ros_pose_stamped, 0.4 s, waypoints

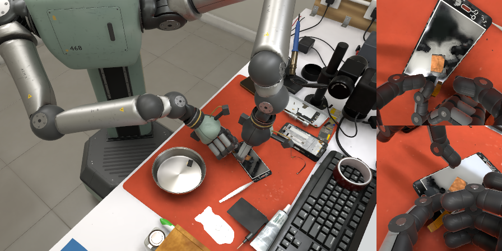R 417 407 17, 25 77 -59, 96 -16 21, 0, tips 0 0 145, 23 11 108, 0 12 108, -23 11 108. L 455 431 37, -6 -7 -100, 73 -68 0, 29, tips 0 24 129, 23 -102 130, 0 -23 131, -23 -103 129. Camera 920 204 738, -64 7 -77, 11 99 0
right_pose: {position: {x: 0.4169, y: 0.4066, z: 0.0170}, orientation: {x: -0.649, y: -0.612, z: -0.399, w: 0.215}}
right_gripper: {position: 0.0000}
right_thumb: {thumb_x: 0.0000, thumb_y: -0.0002, thumb_z: 0.1449}
right_index: {index_x: 0.0230, index_y: 0.0112, index_z: 0.1082}
right_middle: {middle_x: 0.0000, middle_y: 0.0116, middle_z: 0.1084}
right_ring: {ring_x: -0.0230, ring_y: 0.0112, ring_z: 0.1082}
left_pose: {position: {x: 0.4549, y: 0.4308, z: 0.0374}, orientation: {x: 0.917, y: 0.397, z: -0.043, w: 0.019}}
left_gripper: {position: 0.0293}
left_thumb: {thumb_x: 0.0000, thumb_y: 0.0244, thumb_z: 0.1292}
left_index: {index_x: 0.0230, index_y: -0.1015, index_z: 0.1302}
left_middle: {middle_x: 0.0000, middle_y: -0.0225, middle_z: 0.1310}
left_ring: {ring_x: -0.0230, ring_y: -0.1025, ring_z: 0.1291}

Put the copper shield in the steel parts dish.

right_pose: {position: {x: 0.4172, y: 0.4063, z: 0.0141}, orientation: {x: -0.650, y: -0.612, z: -0.397, w: 0.214}}
right_thumb: {thumb_x: 0.0000, thumb_y: -0.0028, thumb_z: 0.1461}
right_index: {index_x: 0.0230, index_y: 0.0109, index_z: 0.1090}
right_middle: {middle_x: 0.0000, middle_y: 0.0114, middle_z: 0.1082}
right_ring: {ring_x: -0.0230, ring_y: 0.0109, ring_z: 0.1090}
left_pose: {position: {x: 0.4544, y: 0.4315, z: 0.0304}, orientation: {x: 0.918, y: 0.393, z: -0.044, w: 0.018}}
left_gripper: {position: 0.0291}
left_thumb: {thumb_x: 0.0000, thumb_y: 0.0243, thumb_z: 0.1293}
left_index: {index_x: 0.0230, index_y: -0.1031, index_z: 0.1295}
left_middle: {middle_x: 0.0000, middle_y: -0.0226, middle_z: 0.1309}
